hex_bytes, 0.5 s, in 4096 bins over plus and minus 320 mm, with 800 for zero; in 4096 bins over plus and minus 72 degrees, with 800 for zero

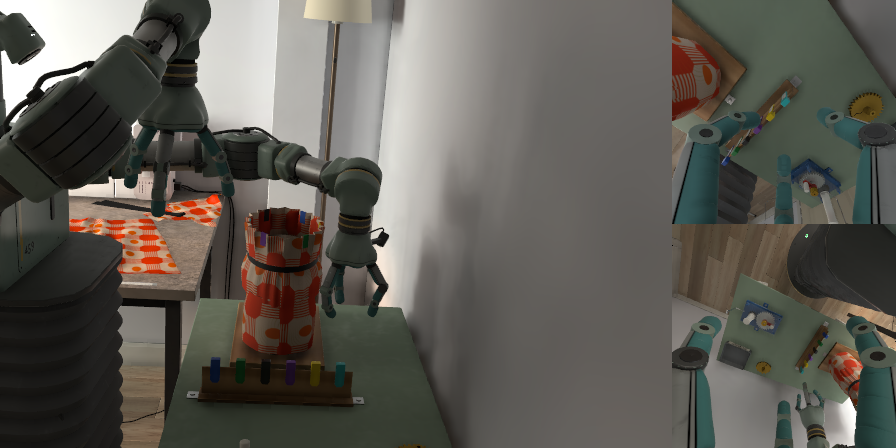R -208 273 976, 0 100 0, 2 0 100, 142, tips 0 -82 147, 71 41 147, -71 41 147. L 63 546 1248, -1 100 0, 97 1 -22, 68, tips 0 49 147, 33 -19 147, -34 -20 147. Base. Camera 751, 2 30 95, 100 -8 0

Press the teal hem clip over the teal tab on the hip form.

8008008008008008000008008008008008008008008008007FF8069717FF7F1711C3B80077E7FA7C48247FB83C8257FB800800800
